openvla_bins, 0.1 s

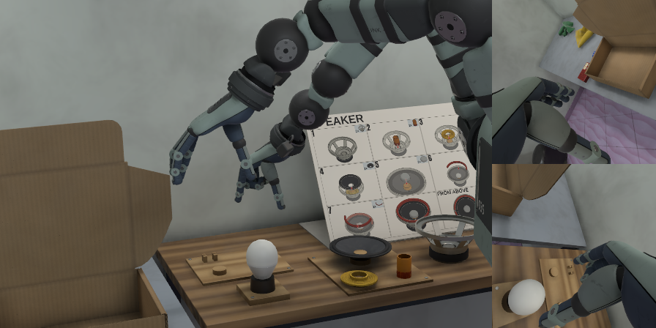R 23 66 1506, 2 97 26, -85 -12 51, 55, tips 12 -7 104, 13 84 106, 5 37 62, -9 33 55. L -43 14 1134, 3 96 26, 100 -2 -4, 81, tips 13 10 103, 18 -89 104, 3 -89 105, -11 -90 102. Base. Camera 645, -3 -96 -26

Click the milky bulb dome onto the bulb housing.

128 127 128 128 128 128 172 128 128 128 128 128 128 128 128 128 128 128 128 128 128 128 128 128 128 255 128 128 128 128 128 128 128 128 128 128 128 128 128 128 128
